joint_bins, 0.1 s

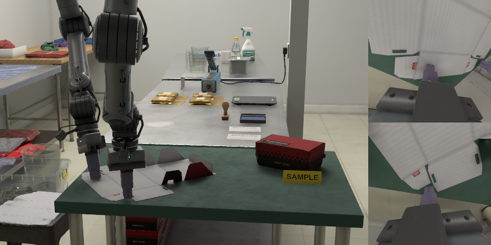R joints -30 34 -52 100 10 -56 -19, 50 -171 23, 0 -1 -100, 93 -36 1, 0. L joints 27 26 -123 91 -1 -37 116, 55 32 15, -3 -36 -93, -10 -93 36, 0. Torso joints 661. Base. Camera -600 -1349 551, 56 79 -24, 81 -58 -1

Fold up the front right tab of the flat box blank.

128 127 129 125 126 129 129 14 128 128 128 128 128 128 128 0 128 128 128 128
